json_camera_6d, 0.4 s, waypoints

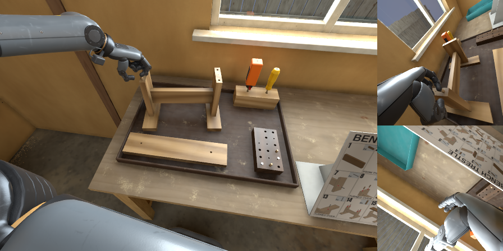R 570 -145 385, 26 -78 57, 0 59 81, 90, tips 17 -7 124, 28 99 125, 6 100 124, -17 101 121. L -183 -172 619, 2 57 82, -81 49 -33, 7, tips 17 -29 108, 25 -61 107, 6 -44 75, -13 -40 67. Base. Camera 1461, 0 -60 -80
{"right": {"position": [0.570, -0.145, 0.385], "rotation": [0.965, 0.211, -0.153, -0.001, 0.592, 0.806], "gripper": 0.090, "thumb": [0.017, -0.007, 0.124], "index": [0.028, 0.099, 0.125], "middle": [0.006, 0.100, 0.124], "ring": [-0.017, 0.101, 0.121]}, "left": {"position": [-0.183, -0.172, 0.619], "rotation": [0.592, 0.657, -0.467, -0.806, 0.495, -0.325], "gripper": 0.007, "thumb": [0.017, -0.029, 0.108], "index": [0.025, -0.061, 0.107], "middle": [0.006, -0.044, 0.075], "ring": [-0.013, -0.040, 0.067]}, "base": [0.000, 0.000, 0.000]}

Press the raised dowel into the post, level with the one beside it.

{"right": {"position": [0.569, -0.148, 0.388], "rotation": [0.965, 0.210, -0.155, -0.001, 0.596, 0.803], "gripper": 0.090, "thumb": [0.016, -0.007, 0.124], "index": [0.029, 0.100, 0.125], "middle": [0.006, 0.101, 0.125], "ring": [-0.018, 0.100, 0.121]}, "left": {"position": [-0.186, -0.178, 0.609], "rotation": [0.590, 0.654, -0.473, -0.807, 0.472, -0.354], "gripper": 0.014, "thumb": [0.017, -0.029, 0.108], "index": [0.026, -0.075, 0.116], "middle": [0.006, -0.044, 0.075], "ring": [-0.013, -0.040, 0.067]}, "base": [0.000, 0.000, 0.000]}
